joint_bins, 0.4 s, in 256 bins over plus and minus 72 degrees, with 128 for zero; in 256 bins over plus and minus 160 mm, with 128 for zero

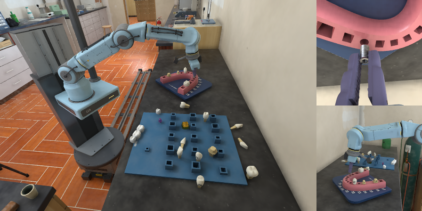R joints -29 58 11 44 -33 83 -25, 660 398 83, 13 11 -99, -62 79 1, 11. Torso joints 451. Camera 1017 -368 491, -51 61 -61, 79 61 -6

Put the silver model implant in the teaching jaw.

128 128 128 132 129 123 130 0 128
